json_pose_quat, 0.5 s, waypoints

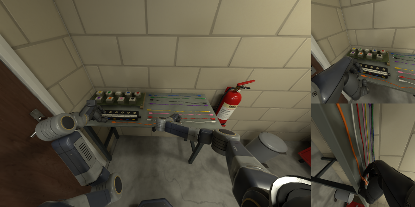R 577 -219 1, -6 -71 -70, 99 -12 4, 1, tips 18 35 105, 19 57 107, 7 43 69, -10 40 61, -21 40 55. L 500 219 221, 34 -42 -84, -88 -46 -12, 10, tips 18 -29 106, 18 -64 108, 6 -43 74, -10 -40 66, -22 -39 60. Base. Camera 117 -6 626, 75 -6 -66, -8 -100 0
{"right": {"position": [0.577, -0.219, 0.001], "rotation": [0.268, 0.696, 0.606, -0.277], "gripper": 0.001, "thumb": [0.018, 0.035, 0.105], "index": [0.019, 0.057, 0.107], "middle": [0.007, 0.043, 0.069], "ring": [-0.010, 0.040, 0.061], "little": [-0.021, 0.040, 0.055]}, "left": {"position": [0.500, 0.219, 0.221], "rotation": [0.093, 0.812, -0.510, 0.269], "gripper": 0.010, "thumb": [0.018, -0.029, 0.106], "index": [0.018, -0.064, 0.108], "middle": [0.006, -0.043, 0.074], "ring": [-0.010, -0.040, 0.066], "little": [-0.022, -0.039, 0.060]}, "base": [0.000, 0.000, 0.000]}

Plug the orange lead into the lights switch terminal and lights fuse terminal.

{"right": {"position": [0.573, -0.253, 0.018], "rotation": [0.291, 0.685, 0.594, -0.306], "gripper": 0.000, "thumb": [0.018, 0.038, 0.105], "index": [0.019, 0.054, 0.106], "middle": [0.007, 0.044, 0.065], "ring": [-0.010, 0.041, 0.059], "little": [-0.021, 0.041, 0.052]}, "left": {"position": [0.522, 0.179, 0.188], "rotation": [0.057, 0.790, -0.577, 0.200], "ring": [-0.010, -0.040, 0.065], "little": [-0.021, -0.039, 0.060]}}
